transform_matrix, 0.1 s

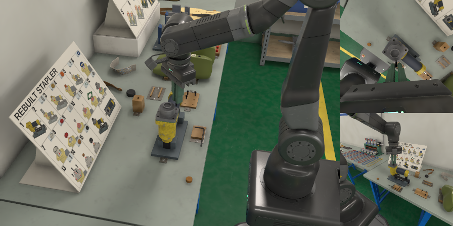R 420 -85 999, 0 0 -100, 70 -71 0, 7. Base. Camera 261 821 1673, 15 -77 -62, -98 -20 1
matrix: 0.713 0.702 0.001 0.420 0.702 -0.713 -0.001 -0.085 0.000 0.002 -1.000 0.999; gripper: 0.007
base: 0.000 0.000 0.000

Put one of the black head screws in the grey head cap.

matrix: 0.713 0.702 0.001 0.420 0.702 -0.713 -0.001 -0.085 0.000 0.002 -1.000 0.993; gripper: 0.000
